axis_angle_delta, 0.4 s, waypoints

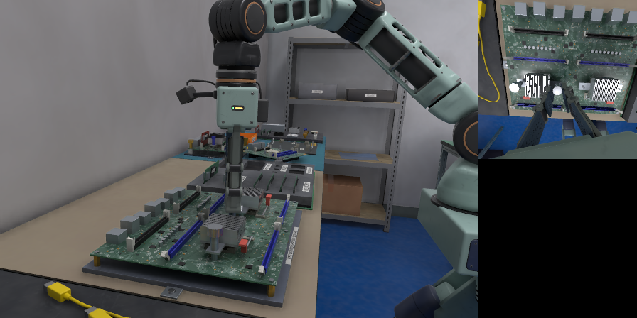R 484 239 66, 0 -1 -100, 30 -95 0, 20. Base. Camera 354 792 252, 21 -96 -21, -97 -22 3

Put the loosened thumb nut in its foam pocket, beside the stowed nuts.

position: 0.0 0.2 0.6; rotation: 0.03 -0.02 1.00 17.9; gripper: 1.3
base: 0.0 0.0 0.0
